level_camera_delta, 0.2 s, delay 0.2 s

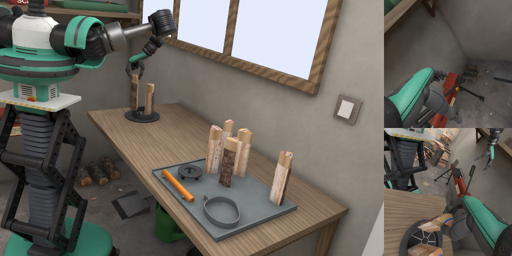R -258 405 1619, 1 100 1, -100 1 -3, 25, tips 15 26 124, 25 66 126, 6 66 125, -10 43 56, -22 42 51. L -806 348 1710, 0 100 0, -11 0 -99, 96, tips 15 12 123, 21 -106 124, 4 -106 125, -13 -107 122, -28 -104 102. Base. Camera 643, 4 38 92, 99 -11 0

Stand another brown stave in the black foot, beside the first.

R523501501500500500485t503519495i498489497m500493498r500500500l500500500 L500500500 B500500500
